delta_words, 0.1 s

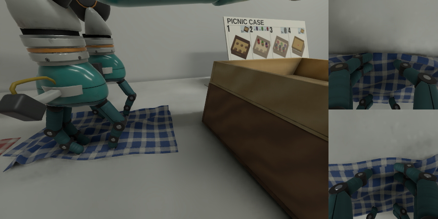R -133 170 167, -1 100 0, -100 -1 -6, 42, tips 0 -31 145, 12 29 146, -12 29 146. L -139 169 286, 0 100 0, 100 0 5, 42, tips 0 30 145, 12 -29 147, -12 -29 146. Base. Head 0 30. Camera 987, 0 50 87, 100 0 0

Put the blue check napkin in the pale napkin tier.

R right 1 down 2 tipaway 0 open 1t500500500i500501500m500501500 L down 2 tipaway 0 open 1t500500500i500500500m500500500 B500500500
